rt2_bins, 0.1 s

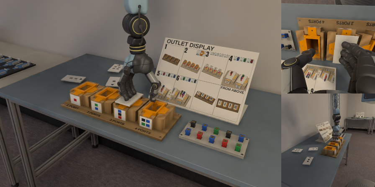R 551 -183 107, 2 -9 -100, -23 97 -9, 82, tips 0 -54 176, 30 50 178, 0 51 178, -30 51 178. Camera -120 -791 577, 66 60 -46, 68 -74 1

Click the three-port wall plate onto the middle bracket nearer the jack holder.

0 128 128 127 128 128 128 117 128 128 128 128 128 128 128 128 128 128 128 128
